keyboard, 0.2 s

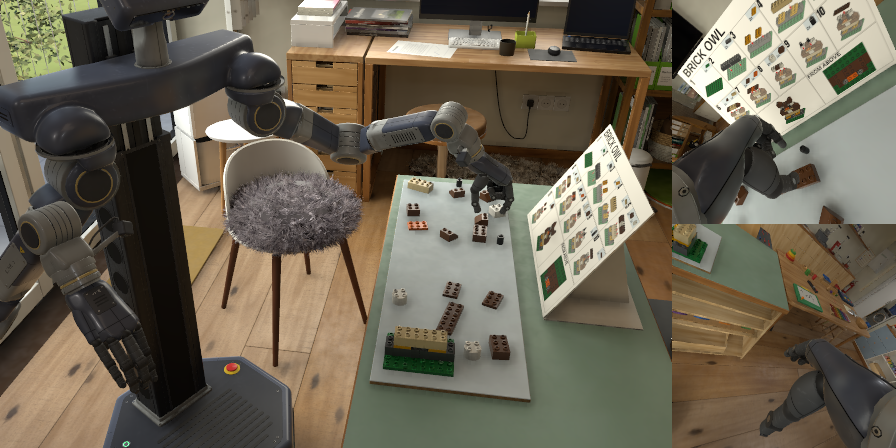R -333 707 763, 0 100 0, 76 0 -64, 96, tips 15 -12 123, 21 106 124, 4 106 125, -13 107 122, -28 104 102. L 357 743 1306, 0 100 4, -100 0 9, 26, tips 15 -18 124, 15 -75 125, 6 -43 74, -10 -40 66, -21 -39 59. Base. Camera 1601, 0 51 86, 100 0 0

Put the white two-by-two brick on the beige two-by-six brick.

L> d22 f9 w50 k1 q10
